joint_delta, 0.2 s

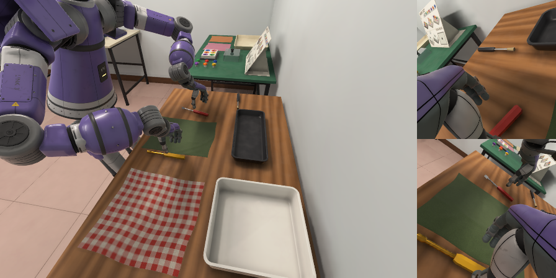R joints 45 58 -53 112 85 -57 -50, 350 -155 872, 0 0 -100, 8 100 0, 47, tips 15 16 124, 21 78 125, 4 78 126, -12 79 122. L joints 87 39 -107 115 39 -101 143, 402 182 871, 0 0 -100, -54 -84 0, 63, tips 15 -8 124, 21 -86 126, 4 -86 125, -12 -86 122. Torso joints 497. Base. Camera 604 -685 1395, -13 74 -66, 98 17 0

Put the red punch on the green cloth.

R500500500500500500500501t500500500i500500500m500500500r500500500 L484489498475489511503492t500493500i500506500m500507500r500507500 B500500500
